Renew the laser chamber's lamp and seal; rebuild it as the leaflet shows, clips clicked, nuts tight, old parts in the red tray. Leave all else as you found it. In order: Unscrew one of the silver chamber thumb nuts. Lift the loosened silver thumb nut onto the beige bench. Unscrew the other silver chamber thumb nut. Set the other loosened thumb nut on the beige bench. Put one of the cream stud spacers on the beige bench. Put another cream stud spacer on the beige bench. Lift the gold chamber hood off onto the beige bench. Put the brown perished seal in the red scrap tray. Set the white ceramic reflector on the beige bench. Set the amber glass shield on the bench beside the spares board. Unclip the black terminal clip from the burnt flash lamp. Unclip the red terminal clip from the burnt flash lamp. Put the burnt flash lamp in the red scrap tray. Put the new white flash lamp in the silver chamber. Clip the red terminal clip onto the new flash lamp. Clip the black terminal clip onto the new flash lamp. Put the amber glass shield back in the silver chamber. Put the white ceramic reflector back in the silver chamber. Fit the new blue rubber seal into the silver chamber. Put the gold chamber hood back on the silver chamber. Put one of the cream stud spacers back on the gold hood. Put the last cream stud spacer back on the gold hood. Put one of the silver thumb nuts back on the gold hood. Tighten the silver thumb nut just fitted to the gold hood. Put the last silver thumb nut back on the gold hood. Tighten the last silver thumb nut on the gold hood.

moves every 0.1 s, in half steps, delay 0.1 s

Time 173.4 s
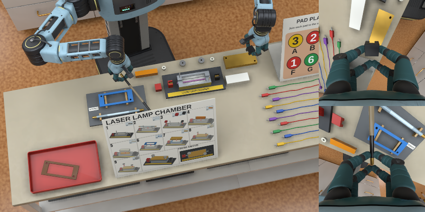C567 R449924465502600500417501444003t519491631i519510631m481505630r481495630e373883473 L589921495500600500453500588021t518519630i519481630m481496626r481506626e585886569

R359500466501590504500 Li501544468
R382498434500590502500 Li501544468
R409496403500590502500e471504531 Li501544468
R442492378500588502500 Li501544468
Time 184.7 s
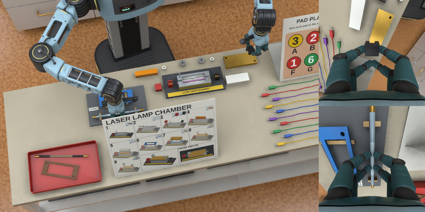C567 R447947433500600500516500401002t519492631i519510631m481510631r481492631e379892469 L589921495500600500453500588021t518519630i519481630m481496626r481506626e585886569

Rm500476486r500521488 Li502544468
Rt500515492i500479489m500479488r500518490 Li502544468
R498490500t500511495i500485493m500485492r500512494 Li502544468
R498470500t500506498i500491497m500491496r500505498 Li502544468
R505442503i500494497m500494497r500502499e504476499 Li502544468
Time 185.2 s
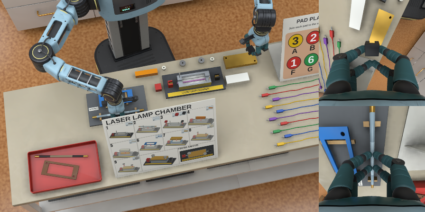C567 R447947433500600499516500401000t519495630i519508630m481507630r481495629e379892469 L589921495500600500453500588021t518519630i519481630m481496626r481506626e585886569

R513408508t500503499i500495498m500495498r500504499e515462495 Li502544468
R538396520t500505497i500492496m500493497r500507497e531456491 Li502544468
R569404536t500506497i500491496m500491496r500509496 Li502544468
R599430549502500500500t500507496i500489495m500490495r500510495 Li502544468
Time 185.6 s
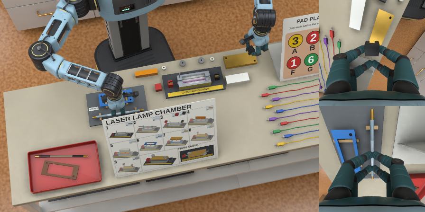C567 R449935434500600499516499401000t519495630i519507630m481507630r481494630e380887469 L589921495500600500453500588021t518519630i519481630m481496626r481506626e585886569

R618456556t500508496i500488494m500488494r500511494 Li502544468
R627474561t500509496i500487494m500487494r500512494 Li502544468
R630484564t500507497i500490495m500490495r500509496 Li502544468
R630486564t500501500i500498499m500499499r500501500 Li502544468
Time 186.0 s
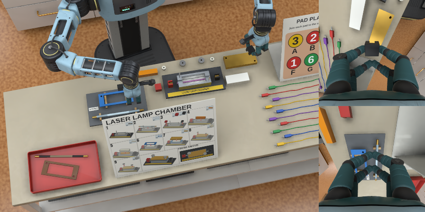C567 R467926442500600500516500401000t519496630i519507630m481506630r481495629e395883465 L589921495500600500453500588021t518519630i519481630m481496626r481506626e585886569

R630486564i500499499r500500499 Li502544468
R632486564t500500499r500500499 Li502544468
R632486564t500501499m500498499r500501499 Li502544468
R632488564 Li502544468
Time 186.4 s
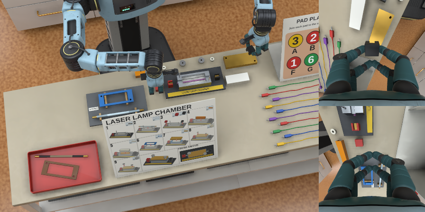C567 R489923452499600500516500401000t519495630i519508630m481507630r481494629e414881465 L589921495500600500453500588021t518519630i519481630m481496626r481506626e585886569

R630488564 Li502544468
R630492564r500502500 Li502544468
R628498563t500500501i500498501m500499501r500501502 Li502544468
R610516553 Li502544469
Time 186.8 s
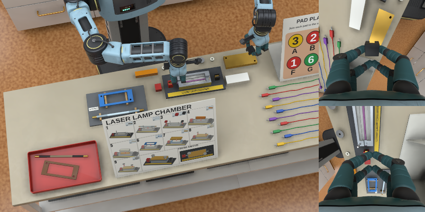C567 R511921463499600500516501401000t519495630i519508630m481507630r481493629e436879471 L589921495500600500453500588021t518519630i519481630m481496626r481506626e585886569

R579540540t500501501m500498501r500502501 Li502544469
R544564523t500502499i500497499m500497499r500504499 Li502544469
R518582511t500509496i500487494m500487494r500513494 Li502544469
R505580503t500510495i500485493m500486493r500515493 Li502544469
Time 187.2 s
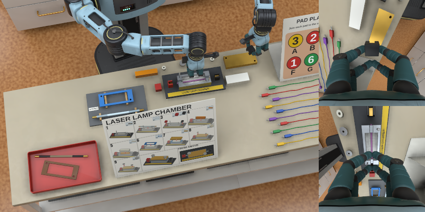C567 R526926470499600500516500401000t519494631i519508631m481508631r481494632e451881481 L589921495500600500453500588021t518519630i519481630m481496626r481506626e585886568

R500564500t500504499i500495498m500495498r500505498 Li502544469
R498540500t500502499i500496498m500496498r500504498 Li502544469
R496524503m500496498 Li502544469
R496512503i500496498m500496498 Li502544469
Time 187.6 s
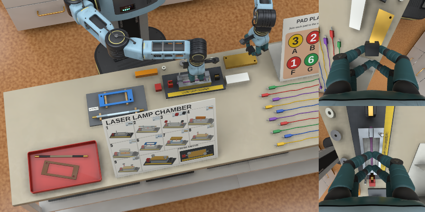C567 R527938470500600500516500401000t519495631i519507631m481507631r481495631e451887480 L589921495500600500453500588021t518519630i519481630m481496626r481506626e585886569

R496506501r500504498 Li502544469
Li502544469
Rt500502499 Li502544469
Li502544469
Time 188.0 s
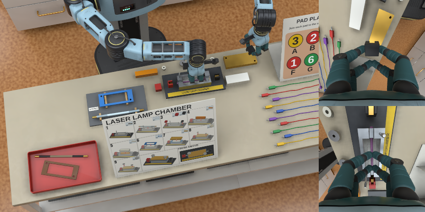C567 R527940470500600500516500401000t519495631i519507631m481507631r481494631e450887479 L589921495500600500453500588021t518519630i519481630m481496626r481506626e585886569

Ri500496498m500496498 Li502544469
Li502544469
Li502544469
Li502544469
Li502544469
Li502544469
Rm500497498r500503498 Li502544469
R496498501 Li502544469
Rt500502499 Li502544469
Ri500497498 Li502544469
Li502544469
Li502544469
Li502544469
Li502544469
Rt500501499m500497499 Li502544469
Rt500497500i500500499m500501500r500499500 Li502544469
R496498501t500491501i500507501m500507501r500492501 Li502544469
Rt500487501i500512501m500511501r500487501 Li502544469
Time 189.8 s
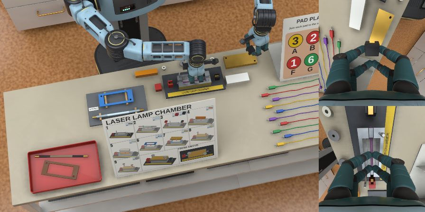C567 R527939470500600500516500401000t519493631i519508630m481508630r481493631e450887479 L589921495500600500453500588021t518519630i519481630m481496626r481506626e585886568

Rm500510501 Li502544469
Rr500493500 Li502544469
Ri500502500 Li502544469
Rm500501500 Li502544469
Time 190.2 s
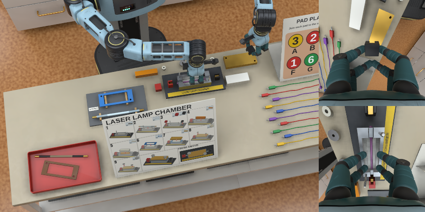C567 R527939470500600500516500401022t519481631i519519631m481519631r481481631e450887479 L589921495500600500453500588021t518519630i519481630m481496626r481506626e585886568

Li502544469
R496494503t500501500m500499500 Li502544469
R496488503i500499500r500501500 Li502544469
R496472503 Li502544469
R496456501 Li502544469
R487440496 Li502544469
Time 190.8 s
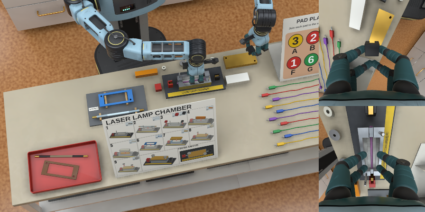C567 R527938470500600500516500401021t519482631i519519631m481518631r481482631e450886479 L589921495500600500453500588021t518519630i519481630m481496626r481506626e585886568

R472432488 Li502544469
R439444473 Li502544469
R408462460 Li502544469
R384484448e391490441 Li502544469
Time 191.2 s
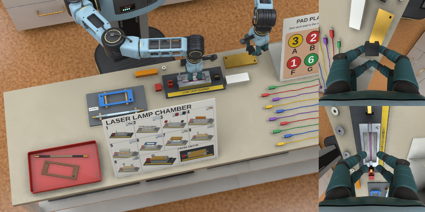C567 R523928469500600499516499401020t519482631i519518631m481518631r481482631e447882477 L589921495500600500453500588021t518519630i519481630m481496626r481506626e585886568

R373496443e382492446 Li502544469
R369500442e379500455 Li502544469
R367502442e383504464 Li502544469
R367502442 Li502544469
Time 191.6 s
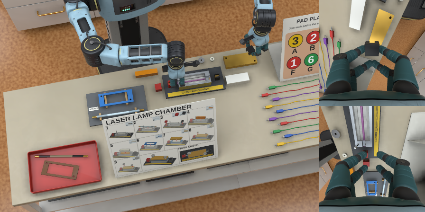C567 R502926458501600499516499401020t519482631i519518631m481518631r481482631e423880466 L589921495500600500453500588021t518519630i519481630m481496626r481506626e585886569

R367504442 Li502544469
R367504442 Li502544469
R369504440 Li502544469
R369502440 Li502544469
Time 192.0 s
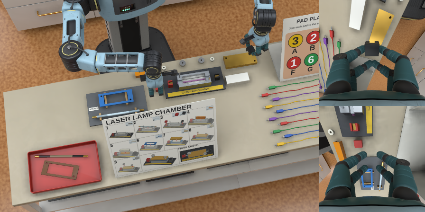C567 R483927450501600500516499401020t519482631i519518631m481518631r481482631e408882464 L589921495500600500453500588021t518519630i519481630m481496626r481506626e585886569

R369504440 Li502544469
R369506442 Li502544469
R374514445 Li502544469
R395528454 Li502544469
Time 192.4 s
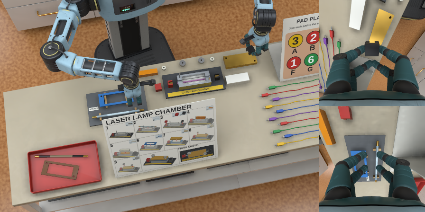C567 R462927440501600500516500401020t519482631i519518631m481518631r481482631e390884466 L589921495500600500453500588021t518519630i519481630m481496626r481506626e585886569

R422542466 Li502544469
R452544481 Li502544469
R474536492 Li502544469
R489524498 Li502544469
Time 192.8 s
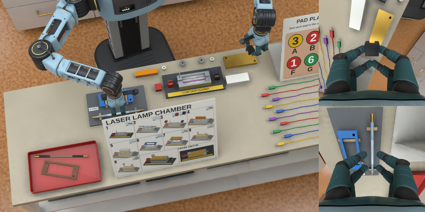C567 R448933433501600500516500401020t519482631i519518631m481518631r481482631e380887469 L589921495500600500453500588021t518519630i519481630m481496626r481506626e585886569

R496514501 Li502544469
R498508500 Li502544469
Li502544469
Li502544469
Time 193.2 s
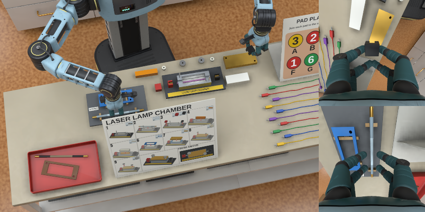C567 R447936433500600500516500401020t519482631i519518631m481518631r481482631e379888469 L589921495500600500453500588021t518519630i519481630m481496626r481506626e585886569

Li502544469
Li502544469
Li502544469
Li502544469
Li502544469
Li502544469
Li502544469
R498508502 Li502544469
R498524502 Li502544469
R498540502e498510500 Li502544469
R500552502e498512500 Li502544469
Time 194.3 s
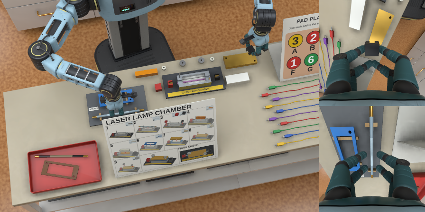C567 R447937433500600500516500401020t519482631i519518631m481518631r481482631e379889469 L589921495500600500453500588021t518519630i519481630m481496626r481506626e585886569

R500552502 Li502544469
R498542502 Li502544469
R498528502 Li502544469
R498516502 Li502544469
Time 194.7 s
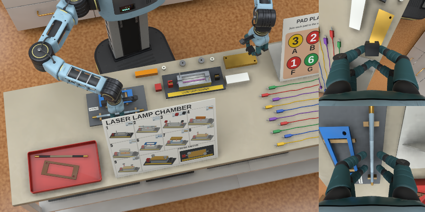C567 R447946433500600500516500401020t519482631i519518631m481518631r481482631e379891469 L589921495500600500453500588021t518519630i519481630m481496626r481506626e585886569

R498510502 Li502544469
Li502544469
Li502544469
Li502544469
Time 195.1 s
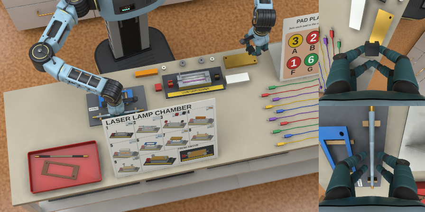C567 R447948433500600500516500401020t519482631i519518631m481518631r481482631e379892469 L589921495500600500453500588021t518519630i519481630m481496626r481506626e585886569

Li502544469
Li502544469
Li502544469
Li502544469
Li502544469
Li502544469
Li502544469
Li502544469
Li502544469
R500500502 Li502544469
Li502544469
Li502544469
Li502544469
Li502544469
Li502544469
Rt500506500i500495500m500494500r500505500 Li502544469
Li502544469
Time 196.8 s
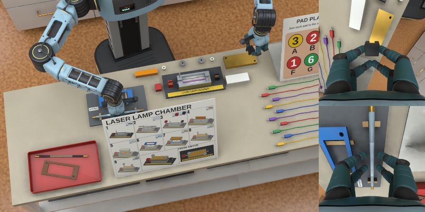C567 R447948433500600500516500401020t519482631i519518631m481518631r481482631e379892469 L589921495500600500453500588021t518519630i519481630m481496626r481506626e585886569

Rt500506500i500495500m500494500r500505500 Li502544469
Rt500506500i500495500m500494500r500505500 Li502544469
Rt500506500i500495500m500494500r500505500 Li502544469
Rt500501500i500495500m500499500r500505500 Li502544469
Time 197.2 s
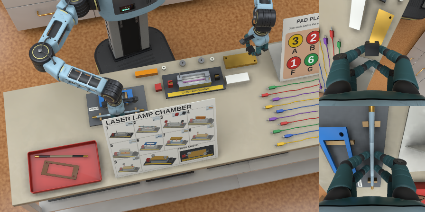C567 R447948433500600500516500401007t519489632i519512631m481512632r481488631e379892469 L589921495500600500453500588021t518519630i519481630m481496626r481506626e585886569

Rt500504498i500496498m500494497r500504498 Li502544469
Rt500510495i500487494m500485493r500513494 Li502544469
Rt500516492i500479489m500477488r500521489 Li502544469
Rt500517491i500477487m500475486r500523487 Li502544469
Li502544469
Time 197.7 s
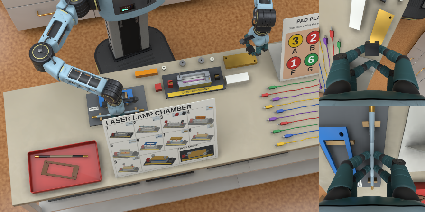C567 R447948433500600500516500401003t519491631i519510631m481510631r481491631e379892469 L589921495500600500453500588021t518519630i519481630m481496626r481506626e585886569

Rt500516492 Li502544469
Li502544469
Li502544469
Li502544469
Li502544469
Li502544469
Li502544469
Li502544469
R498488500 Li502544469
R498468500 Li502544469
R505438503 Li502544469
